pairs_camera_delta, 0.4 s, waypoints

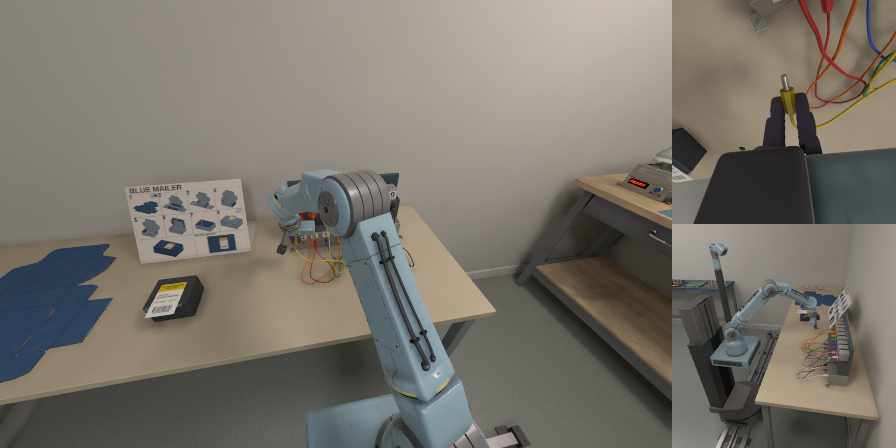R -149 57 798, -1 61 80, 100 -3 4, 11. Base. Camera 671, 0 -79 -61

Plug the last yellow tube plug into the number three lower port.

position x=+5 y=+36 z=+75 rotation rx=+0.3 ry=-5.3 rz=-3.7 grip=-11 | base forward=+0 left=+0 turn_left=+0.0
